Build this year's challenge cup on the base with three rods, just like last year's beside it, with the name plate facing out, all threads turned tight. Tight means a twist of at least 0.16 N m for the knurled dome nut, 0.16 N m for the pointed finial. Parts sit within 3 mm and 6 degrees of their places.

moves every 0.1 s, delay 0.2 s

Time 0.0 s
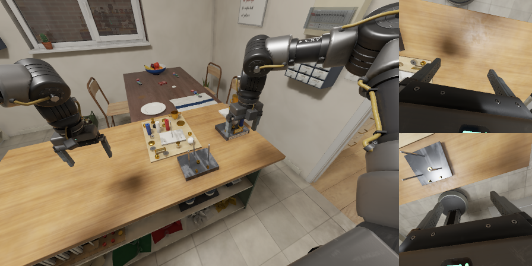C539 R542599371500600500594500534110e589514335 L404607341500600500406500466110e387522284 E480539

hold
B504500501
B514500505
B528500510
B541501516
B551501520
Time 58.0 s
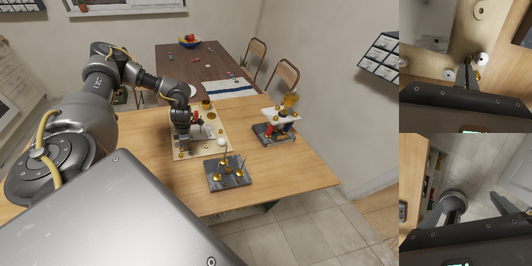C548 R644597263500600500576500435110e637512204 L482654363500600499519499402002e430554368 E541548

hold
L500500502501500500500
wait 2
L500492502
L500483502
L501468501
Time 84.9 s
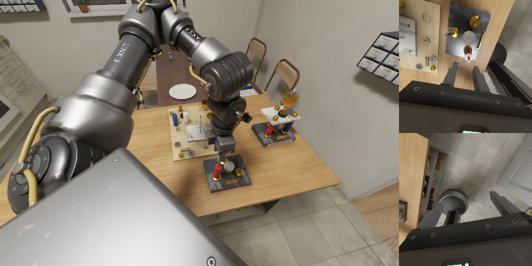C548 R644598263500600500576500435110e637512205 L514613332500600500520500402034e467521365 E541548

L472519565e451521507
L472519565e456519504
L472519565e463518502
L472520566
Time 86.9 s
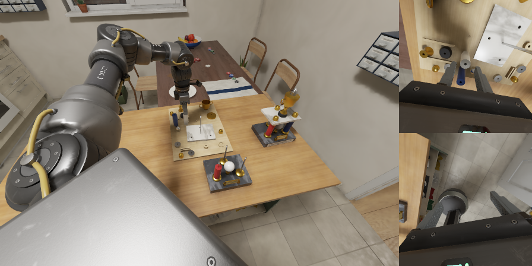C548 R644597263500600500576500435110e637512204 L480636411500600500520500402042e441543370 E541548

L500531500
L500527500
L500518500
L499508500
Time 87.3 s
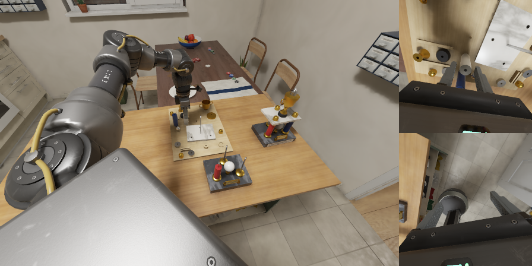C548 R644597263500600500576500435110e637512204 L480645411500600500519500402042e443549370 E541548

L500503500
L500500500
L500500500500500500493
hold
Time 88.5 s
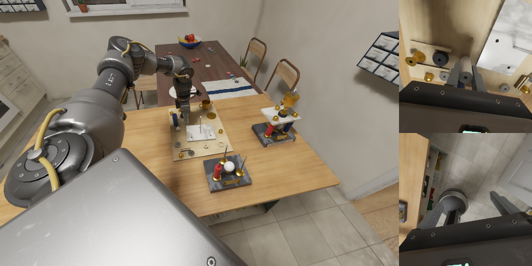C548 R644597263500600500576500435110e637512204 L480649411500600500520500402025e443551371 E541548

L500500500500500500504
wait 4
L500493500
L500483500
L500467500
L500455499
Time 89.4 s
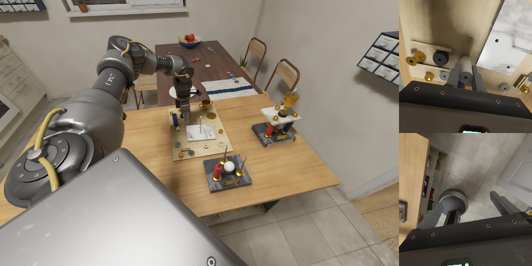C548 R644597263500600500576500435110e637512204 L480645411500600500520500402025e442549370 E541548

L500446499
L501443498
L503445496
L507451491e501469494
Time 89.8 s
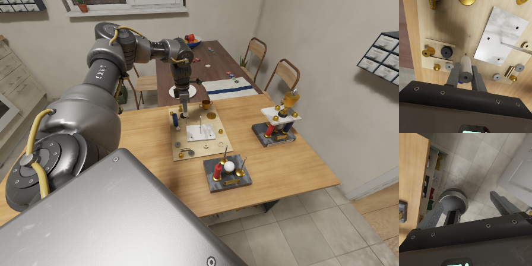C548 R644597263500600500576500435110e637512204 L480627411501600500520500402025e439539369 E541548

L515464478e500474494
L524476464e501476494
L533489452e504483496
L537495445e510487498
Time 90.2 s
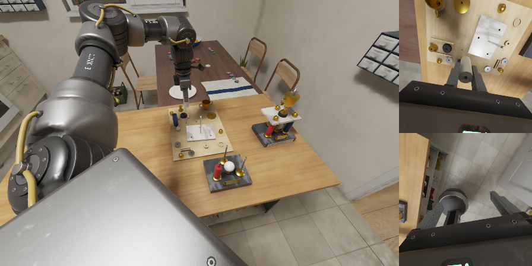C548 R644597263500600500576500435110e637512204 L487611401500600501520501402025e438529367 E541548

L539499442
L540500442
L540500441
L540500442e534488498
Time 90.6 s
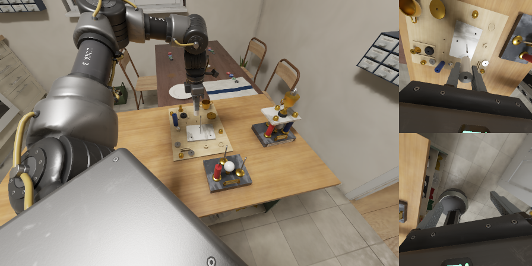C548 R644597263500600500576500435110e637512204 L502611379500600501520501402025e443525366 E541548

L541500441499499500500e541482495
L540499441e546484493
L539499444e546490493
L536500448e545494493
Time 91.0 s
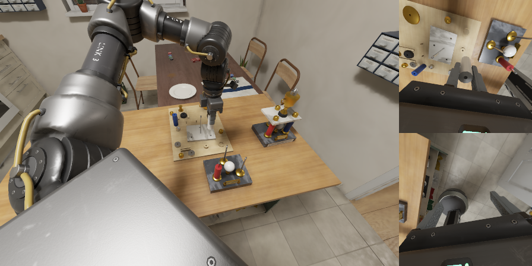C548 R644597263500600500576500435110e637512204 L515610360500600501520501402025e458520365 E541548

L528500460
L518500472
L508500486
L503500495
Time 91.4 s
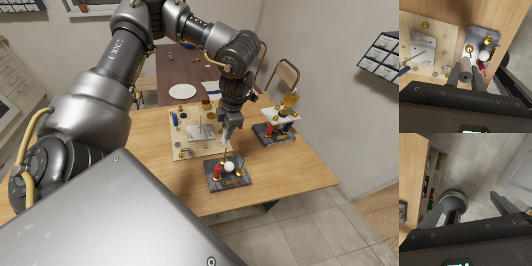C548 R644598263500600500576500435110e636512204 L526610343500600500521500402025e472518362 E541548

hold
L500500500
hold
L500501500
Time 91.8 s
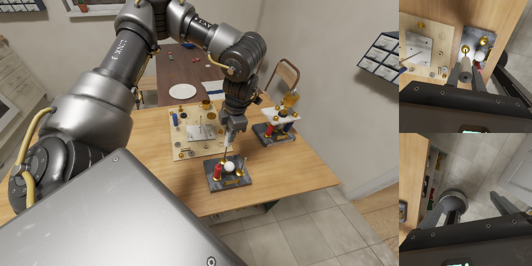C548 R644597263500600500576500435110e637512204 L527610343500600500520500402025e474518362 E541548

L500502500
L499504500
L499505500
L500506500
L500506500
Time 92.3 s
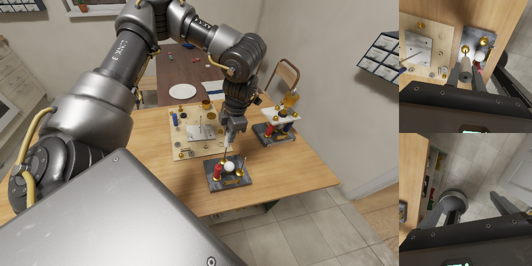C548 R644597263500600500576500435110e637512204 L527611343500600500520500402025e474519362 E541548

L500506500
L500505500
L500505500
L500505500
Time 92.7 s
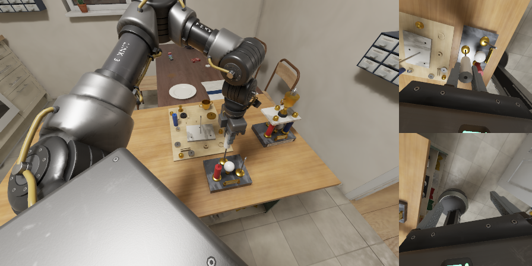C548 R644597263500600500576500435110e637512204 L527614343500600500521500402025e474521363 E541548

hold
hold
L500500500
hold
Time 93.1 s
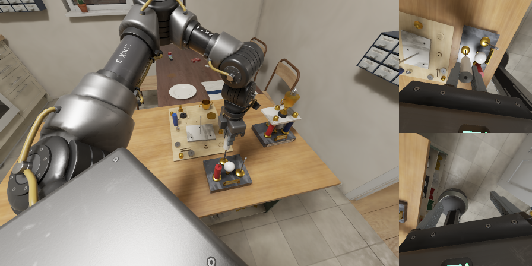C548 R644597263500600500576500435110e637512204 L527616343500600500520500402025e475522363 E541548

hold
L500507500
L500515500
L500527500
L500534500
L499539500e510526504
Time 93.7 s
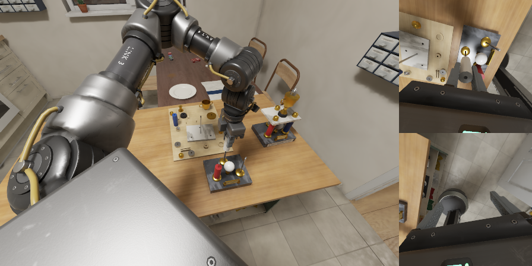C548 R644597263500600500576500435110e637512204 L527621343500600500520500402025e476526364 E541548

L500539500e509526504
L500535500e508523503
L500528500
L500517500
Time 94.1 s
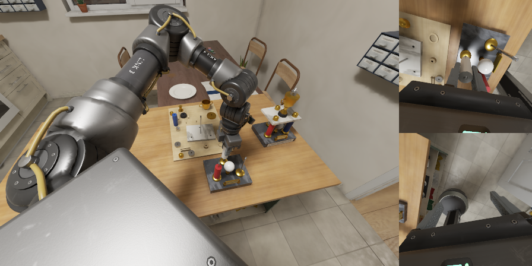C548 R644597263500600500576500435110e637512204 L527636343500600500520500402025e480536366 E541548

L500509500
hold
L500501500
hold
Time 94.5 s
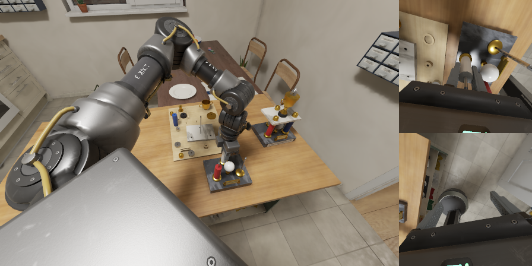C548 R644597263500600500576500435110e637512204 L527640343500600500520500402025e481539366 E541548

hold
L500501500500500500510
L500501500500500500509
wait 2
L500495500
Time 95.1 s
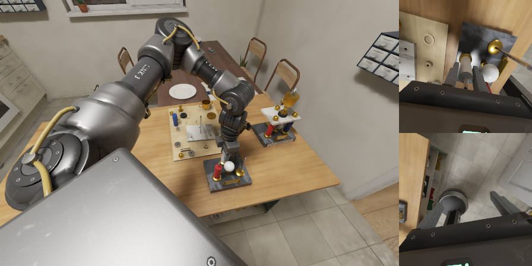C548 R644597263500600500576500435110e637512204 L527641343500600500520500402034e481539366 E541548

L500488500
L500475500
L499461499
L499449500
